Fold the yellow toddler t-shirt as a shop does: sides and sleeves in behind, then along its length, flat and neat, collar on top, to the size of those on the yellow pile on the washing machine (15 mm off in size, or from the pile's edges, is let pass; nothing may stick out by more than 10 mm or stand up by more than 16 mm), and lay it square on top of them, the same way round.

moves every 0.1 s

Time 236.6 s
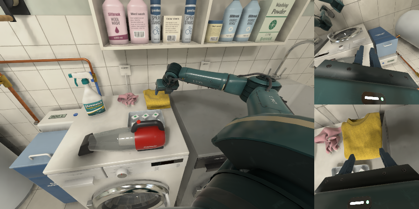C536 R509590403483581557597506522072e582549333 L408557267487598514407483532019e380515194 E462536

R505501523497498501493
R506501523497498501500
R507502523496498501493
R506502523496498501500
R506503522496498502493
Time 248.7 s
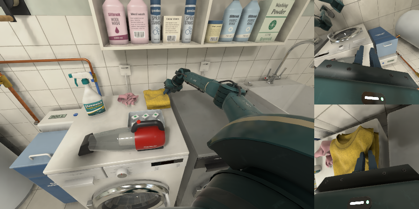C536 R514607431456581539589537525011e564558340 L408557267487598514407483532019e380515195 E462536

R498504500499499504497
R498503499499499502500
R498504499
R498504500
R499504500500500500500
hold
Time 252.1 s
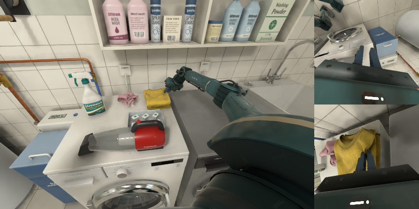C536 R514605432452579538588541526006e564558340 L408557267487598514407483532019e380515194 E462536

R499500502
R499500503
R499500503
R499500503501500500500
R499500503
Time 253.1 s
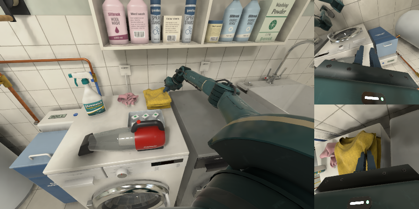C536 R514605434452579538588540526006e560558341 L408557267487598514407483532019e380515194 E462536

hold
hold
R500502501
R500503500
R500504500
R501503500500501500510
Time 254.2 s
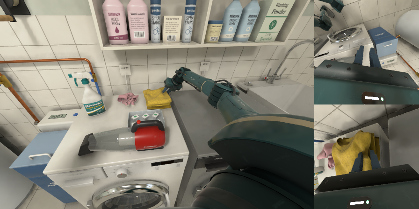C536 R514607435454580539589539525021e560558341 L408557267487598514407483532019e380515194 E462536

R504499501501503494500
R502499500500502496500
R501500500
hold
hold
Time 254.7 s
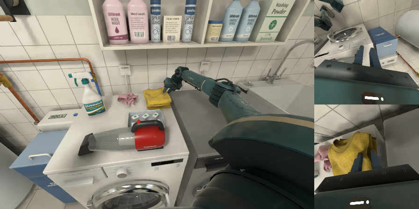C536 R516607435462583541592532522024e560557341 L408557267487598514407483532019e380515194 E462536

hold
R501497500
R502494500500499500500
R503490500
R503488499500499499500
R503486498500498498500
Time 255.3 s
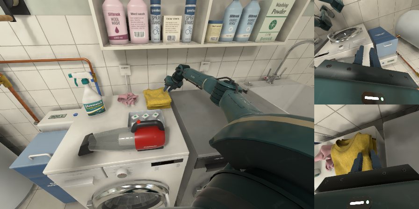C536 R517603435462583541592531523024e561556341 L408557267487598514407483532019e380515194 E462536

R502486498501499497503
R498488497502500496500
R494490496502500496503
R489491495503501494500
R484492494504502493500
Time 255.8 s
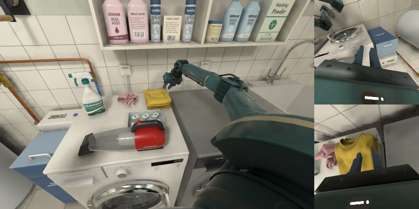C536 R515597433468584544594523524029e564553341 L408557267487598514407483532019e380515194 E462536

R480493492504503492500
R477494492504504491504
R475495493505504491500
R476496493505504491500
R476497494505504492500
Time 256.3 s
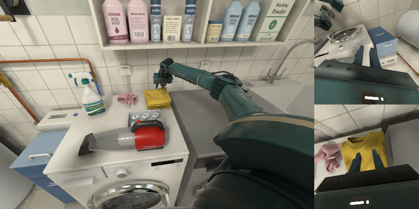C536 R504594429483584551598508519033e559551342 L408557267487598514407483532019e380515194 E462536

R478498495504505493503
R479500497504505494500
R479501497503504494500
R480502497503504494500
R481502498503504495500
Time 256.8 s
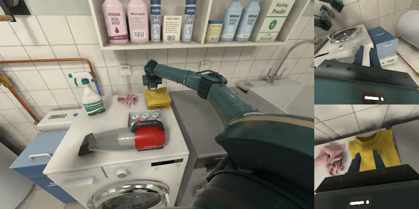C536 R492594427500581558599493510036e547551344 L408557267487598514407483532019e380515194 E462536

R480503498503504495500
R480504498503504495503
R481504498503504495500
R483505499502503496500
R485505499502502497500
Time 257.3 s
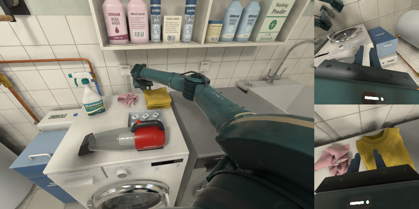C536 R482596426511578562599484503039e533551344 L408557267487598514407483532019e380515194 E462536

R487505500501502497500
R490504500501502498500
R493503500501501499500
R497502500
hold
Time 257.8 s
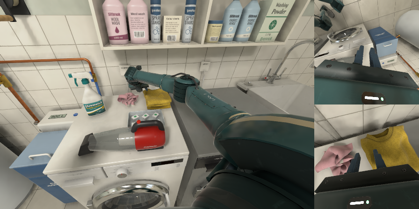C536 R477598426515577563598481500039e525552342 L408557267487598514407483532019e380515194 E462536

hold
R500502500500499499500
R500504500500498498500
R500506499501497497500
R501507499501497497497
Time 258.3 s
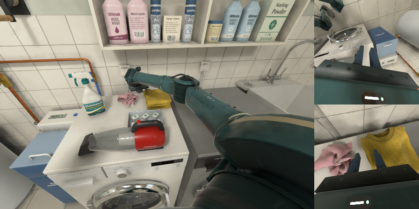C536 R477600426515575564598478503039e525553342 L408557267487598514407483532019e380515194 E462536

R501508499501497496500
R501507500500496496500
R500507500500496497500
R501505500501498498500
R500503499501499499500
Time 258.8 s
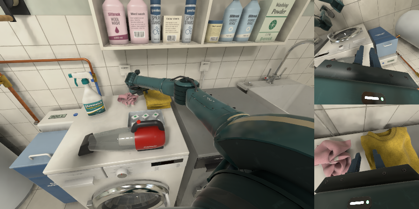C536 R477604425516574566596473507036e526554342 L408557267487598514407483532019e380515194 E462536

hold
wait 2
R500501500
R501503501
R500504500
R500504500
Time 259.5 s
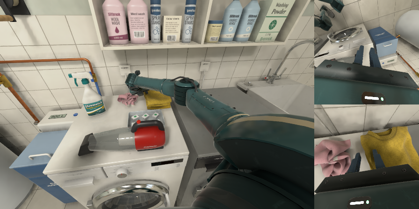C536 R478605425516574566596473507036e526555342 L408557267487598514407483532019e380515194 E462536

R500504500
R500505500
R500505500
R500504500
R500504500
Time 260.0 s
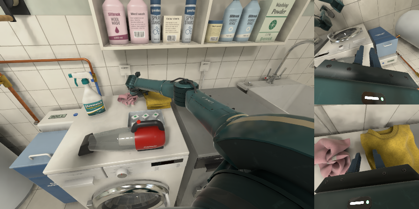C536 R478607426516574566596473507036e526556342 L408557267487598514407483532019e380515194 E462536

R500505500
R500505500
R500505500
R500504500499500500500
R500500500500500500500
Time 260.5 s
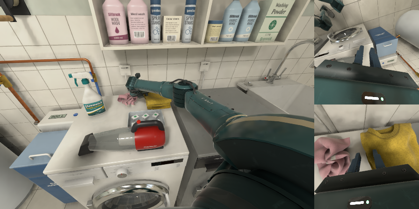C536 R478608426516574566596473508036e525557342 L408557267487598514407483532019e380515195 E462536

hold
hold
R500500500499500500500
hold
hold
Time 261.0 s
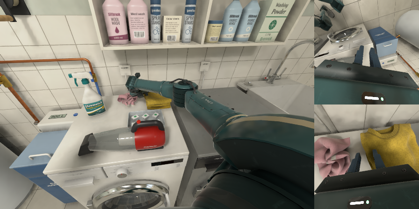C536 R478608426516574565596473508036e525557342 L408557267487598514407483532019e380515195 E462536

hold
R501501500500500500497
R502500500500500499500
R503500500500500499497
R502500501500500499500
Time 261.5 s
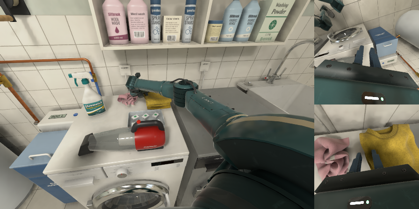C536 R478608426517574566596472508030e525556342 L408557267487598514407483532019e380515194 E462536

R502500501501500498497
R502500500501500497500
R503500500501500497497
R503500501501500497500
R503500501501500497497
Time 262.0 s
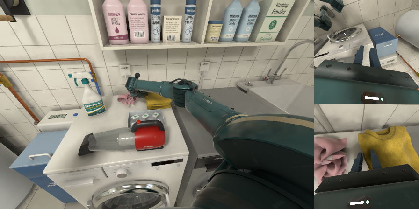C536 R480608426520571567594467507021e525556342 L408557267487598514407483532019e380515194 E462536

R502500500501500497500
R502500500501500498497
R503500500501500498500
R503500501500500499497
R502500501
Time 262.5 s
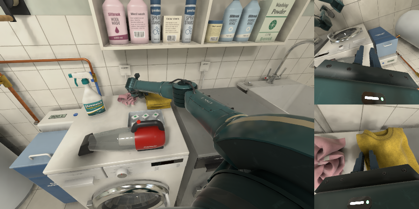C536 R481607426523570568593463507016e525556342 L408557267487598514407483532019e380515195 E462536

R501500500500500500497
R501500500
R500501500500500500497
hold
R500501500500500500497
